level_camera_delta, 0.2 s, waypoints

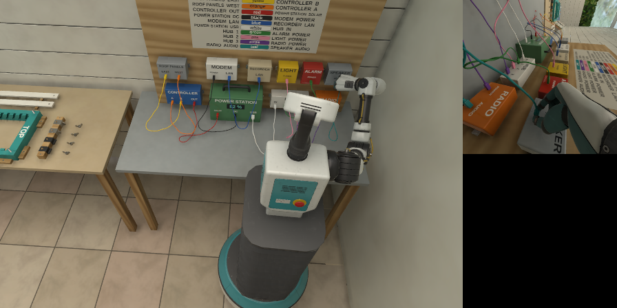R 562 1067 1252, 3 59 81, -100 -1 4, 0, tips 14 35 124, 16 56 126, 6 45 63, -10 43 56, -22 42 51. Base. Camera 2168, 1 80 60, 100 -1 0

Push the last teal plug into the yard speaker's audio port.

R500501504500499499499t505528487i506471486m500500500r500500500l500500500 B500500500
